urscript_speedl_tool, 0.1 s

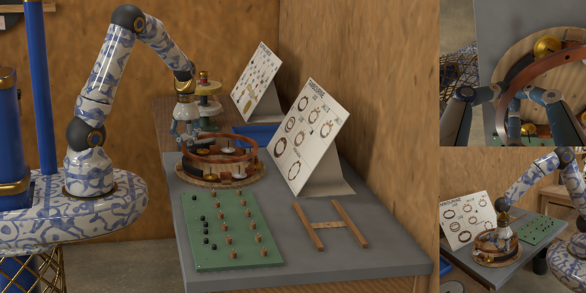R -105 773 2037, 2 100 -2, 96 -3 -29, 7, tips 0 -17 145, 6 6 142, -6 6 142. Base. Camera 1705, 0 36 93, 100 0 0

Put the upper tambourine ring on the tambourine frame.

speedl(in_tool([0.003, -0.007, 0.039, 0.03, 0.00, -0.09]), a=5)
rq_move(245)
set_thumb([0.000, 0.000, 0.000])
set_index([0.000, 0.000, 0.000])
set_middle([0.000, 0.000, 0.000])
set_base([0.000, 0.000, 0.00])
